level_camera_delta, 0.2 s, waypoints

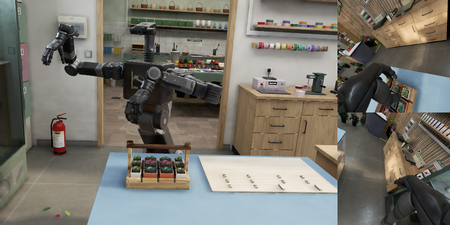R -657 211 1820, 0 100 0, -47 0 -88, 96, tips 15 -12 123, 21 106 124, 4 106 125, -13 107 122, -28 104 102. L -142 402 1392, 0 100 -1, 63 1 77, 38, tips 15 -20 124, 24 -73 125, 6 -73 125, -10 -40 66, -21 -39 60. Base. Camera 657, 1 26 97, 100 -5 0

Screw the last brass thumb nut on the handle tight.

R500500500500500500500 L501496517501500500499t500500500i500500500m499500500r500500500l500500500 B500500500
